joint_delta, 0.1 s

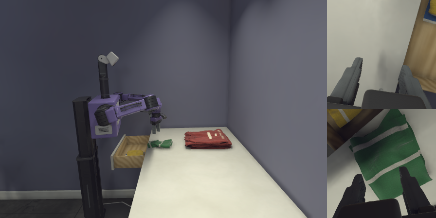R joints 105 2 73 90 -48 -87 -36, 409 99 923, -3 3 -100, 58 81 1, 54. L joints 69 92 109 120 -57 -93 -42, 421 366 936, 11 -18 -98, -98 13 -13, 57. Torso joints 735. Base. Camera 283 -1547 1456, 11 97 -21, 99 -12 -3

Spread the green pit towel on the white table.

R468426512437481476418500 L502489504481525472506500 B500500500
